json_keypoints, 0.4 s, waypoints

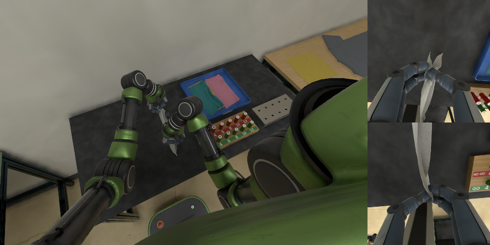R 393 -127 155, 0 0 -100, -1 -100 0, 0, tips 0 -4 141, 12 7 144, -12 5 144. L 591 -129 154, 0 0 -100, -1 -100 0, 0, tips 0 5 142, 12 -8 144, -12 -7 144. Base. Camera 94 -30 861, 45 -22 -86, -43 -90 0
{"right": {"points": [393.2, -127.1, 274.6, 393.0, -117.3, 154.6, 392.9, -137.3, 154.6], "thumb": [0.0, -4.4, 140.9], "index": [11.5, 6.6, 144.1], "middle": [-11.5, 5.1, 143.5]}, "left": {"points": [591.3, -129.1, 273.5, 591.0, -138.9, 153.5, 591.2, -118.9, 153.6], "thumb": [0.0, 5.3, 141.8], "index": [11.5, -7.7, 144.1], "middle": [-11.5, -6.9, 144.1]}, "base": [0.0, 0.0, 0.000]}

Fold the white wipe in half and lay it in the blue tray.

{"right": {"points": [393.7, -128.0, 274.3, 393.5, -118.2, 154.2, 393.4, -138.3, 154.3], "thumb": [0.0, 14.2, 129.9], "index": [11.5, -9.9, 135.9], "middle": [-11.5, -10.1, 135.5]}, "left": {"points": [591.8, -130.0, 272.9, 591.5, -139.8, 152.8, 591.7, -119.8, 152.9], "thumb": [0.0, -14.9, 129.9], "index": [11.5, 10.2, 135.2], "middle": [-11.5, 10.1, 135.2]}, "base": [65.4, -86.1, -0.003]}
